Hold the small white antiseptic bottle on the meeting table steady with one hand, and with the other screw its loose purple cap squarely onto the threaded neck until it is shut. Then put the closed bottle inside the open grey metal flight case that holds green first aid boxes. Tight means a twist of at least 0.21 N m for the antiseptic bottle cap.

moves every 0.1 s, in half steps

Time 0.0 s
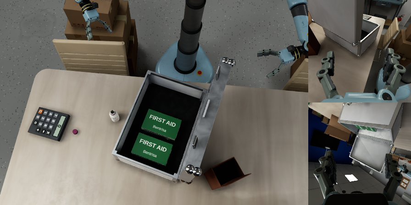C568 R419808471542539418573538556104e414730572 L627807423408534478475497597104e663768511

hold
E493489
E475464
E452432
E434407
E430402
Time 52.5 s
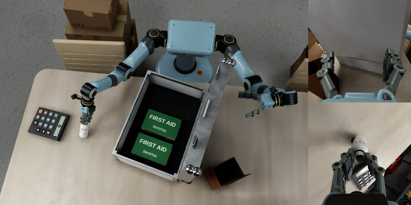C568 R390873371474585454456447427023e442872450 L598815372401509489491527596104e635871426

R503490510
R504480507500500500500
R506468503495500503500
R507458505491500505500
R511450508488500507500
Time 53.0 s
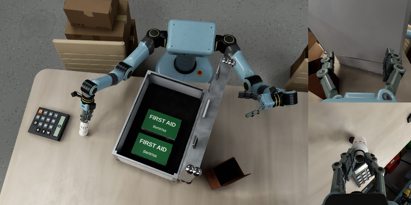C568 R391866373473583452457445428023e442869450 L598815372401509489491527596104e635871426

R513444511486500508500
R516442512485500511500
R519444513484500509500
R519448513484500509500
R515452510484500509500
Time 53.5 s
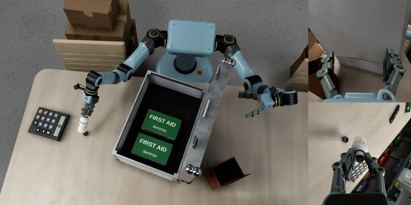C568 R396853375467574441462433436023e443873449 L598815372401509489491527596104e635871426

R511464508488500507500
R507476505491500505500
R505488504
hold
hold
hold
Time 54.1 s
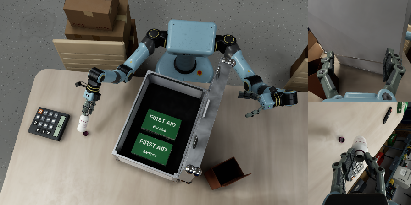C568 R397849376465570438464429440023e443874448 L598815372401509489491527596104e635871426

L501500502
hold
R500498500 L500500500
Re499498503 Le501498502
hold
Re498498505 Le502498503
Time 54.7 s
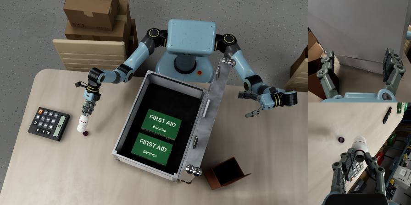C568 R397849376465570438464429440023e443874449 L598815372401509489491527596104e636871426

hold
R500500500e498498505 Le503498505
Re497498506 Le503498505
Re498496508 Le504496507
Re498496508 L501502502e504498507
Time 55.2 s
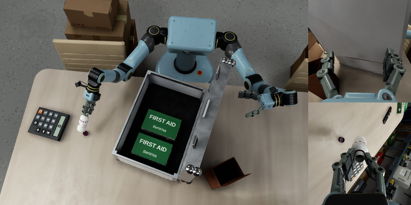C568 R397849376465570438464429440023e442873450 L598815372401509489491527596104e636870427

Re499496510 Le504496507
Re499494510 Le503494510
Re500494512 Le503492510
Re498492513 L500502500e503492510
Re499492514 Le504492511
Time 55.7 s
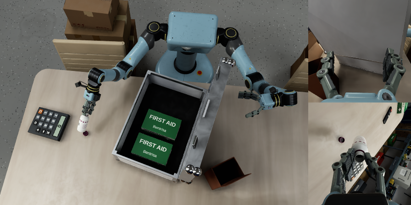C568 R397849376465570438464429440023e442872453 L598815372401509489491527596104e637869429

Re499490514 Le504490511
Re500490516 Le503488514
Re500488516 Le503486514
Re499486519 Le504486516
Re499486519 Le504484516
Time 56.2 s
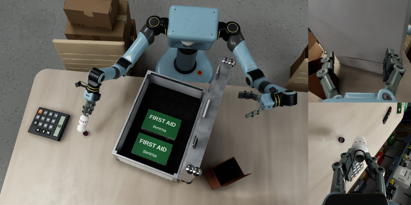C568 R397849376465570438464429440023e442869457 L598816372401509489491527596104e638866433

Re499484519 Le503484517
Re501484518 Le504482516
Re501484518 Le503482517
Re501482518 Le500480516
Re501482518 Le503480517
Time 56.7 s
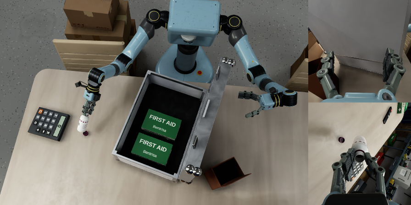C568 R397849376465570438464429440023e442865462 L598816372401509489491527596104e639861437

Re502480520 Le503480517
Re501480518 Le501478518
R500498500e504478519 Le501478518
Re504478519 Le500476516
Re504478519 Le500476516
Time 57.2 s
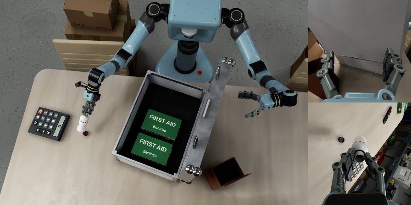C568 R397849376465570438464429440023e442860467 L598816372401509489491527596104e639856442

Re504478519 Le500476516
Re504478519 Le500474516
Re504476519 Le500474516
Re504476516 Le500472516
Re504474516 Le499472514
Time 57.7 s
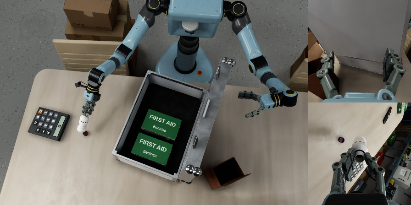C568 R397849376465570438464429440023e443854471 L598816372401509489491527596104e639850446

Re504474516 Le499472514
R501496502e504474516 Le499470514
Re504472516 Le498470513
Re506472515 Le498468513
Re506472515 Le498468513
